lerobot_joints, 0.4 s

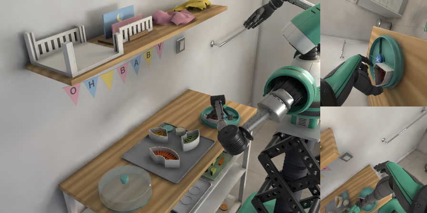R joints 29 108 15 118 -66 74 -76, 403 -269 494, 33 73 -60, 66 -63 -41, 96, tips 15 -12 123, 21 106 124, 4 106 125, -13 107 122, -28 104 102. L joints 38 54 -57 121 64 -43 -59, 429 63 67, 57 -10 -82, 18 98 0, 49, tips 16 -4 124, 15 -92 126, 6 -44 64, -10 -41 57, -22 -41 51. Torso joints 315. Base. Camera -252 1417 1007, 53 -68 -51, -80 -59 -4
{"right_j1.pos": 28.8, "right_j2.pos": 107.5, "right_j3.pos": 15.1, "right_j4.pos": 118.4, "right_j5.pos": -66.0, "right_j6.pos": 73.9, "right_j7.pos": -75.8, "right_grip.pos": 100, "right_thumb_x.pos": 15.0, "right_thumb_y.pos": -12.1, "right_thumb_z.pos": 123.1, "right_index_x.pos": 21.1, "right_index_y.pos": 105.6, "right_index_z.pos": 124.2, "right_middle_x.pos": 4.0, "right_middle_y.pos": 106.3, "right_middle_z.pos": 125.3, "right_ring_x.pos": -12.5, "right_ring_y.pos": 106.7, "right_ring_z.pos": 121.6, "right_little_x.pos": -28.1, "right_little_y.pos": 104.4, "right_little_z.pos": 102.2, "left_j1.pos": 37.9, "left_j2.pos": 54.4, "left_j3.pos": -56.6, "left_j4.pos": 121.0, "left_j5.pos": 64.3, "left_j6.pos": -43.3, "left_j7.pos": -58.6, "left_grip.pos": 51, "left_thumb_x.pos": 15.5, "left_thumb_y.pos": -3.8, "left_thumb_z.pos": 124.4, "left_index_x.pos": 15.1, "left_index_y.pos": -91.6, "left_index_z.pos": 125.6, "left_middle_x.pos": 6.1, "left_middle_y.pos": -44.4, "left_middle_z.pos": 63.9, "left_ring_x.pos": -10.0, "left_ring_y.pos": -41.3, "left_ring_z.pos": 56.6, "left_little_x.pos": -21.8, "left_little_y.pos": -41.3, "left_little_z.pos": 51.5, "t1.pos": 315.3, "forward.pos": 0.0, "left.pos": 0.0, "turn_left.pos": 0.0}

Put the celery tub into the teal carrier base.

{"right_j1.pos": 28.8, "right_j2.pos": 107.5, "right_j3.pos": 15.1, "right_j4.pos": 118.4, "right_j5.pos": -66.0, "right_j6.pos": 73.9, "right_j7.pos": -75.8, "right_grip.pos": 100, "right_thumb_x.pos": 14.9, "right_thumb_y.pos": -12.0, "right_thumb_z.pos": 123.1, "right_index_x.pos": 21.1, "right_index_y.pos": 105.6, "right_index_z.pos": 124.2, "right_middle_x.pos": 3.9, "right_middle_y.pos": 106.3, "right_middle_z.pos": 125.3, "right_ring_x.pos": -12.6, "right_ring_y.pos": 106.7, "right_ring_z.pos": 121.6, "right_little_x.pos": -28.1, "right_little_y.pos": 104.4, "right_little_z.pos": 102.2, "left_j1.pos": 33.1, "left_j2.pos": 60.4, "left_j3.pos": -49.9, "left_j4.pos": 130.5, "left_j5.pos": 46.2, "left_j6.pos": -47.9, "left_j7.pos": -29.3, "left_grip.pos": 57, "left_thumb_x.pos": 15.5, "left_thumb_y.pos": 1.0, "left_thumb_z.pos": 124.3, "left_index_x.pos": 15.1, "left_index_y.pos": -94.0, "left_index_z.pos": 125.5, "left_middle_x.pos": 6.1, "left_middle_y.pos": -43.7, "left_middle_z.pos": 72.8, "left_ring_x.pos": -10.0, "left_ring_y.pos": -39.7, "left_ring_z.pos": 65.7, "left_little_x.pos": -21.7, "left_little_y.pos": -40.2, "left_little_z.pos": 57.4, "t1.pos": 315.3, "forward.pos": 0.2, "left.pos": 0.0, "turn_left.pos": 0.0}
